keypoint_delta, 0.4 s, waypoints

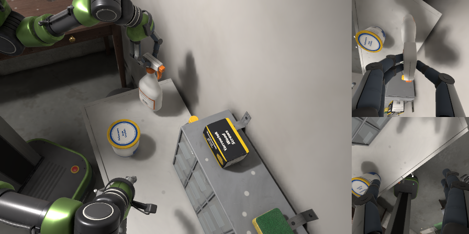R -66 695 131, 6 100 4, -16 5 -99, 126, tips 0 -75 146, 12 74 147, -12 74 147. L -28 625 582, 27 95 -17, 72 -8 69, 18, tips 0 16 144, 12 -20 147, -12 -18 147. Camera 1778, 8 86 50, 100 -9 0

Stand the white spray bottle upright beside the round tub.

R501500500499501499499501499 L385504468490501500515499517t500480491i500521492m500521491
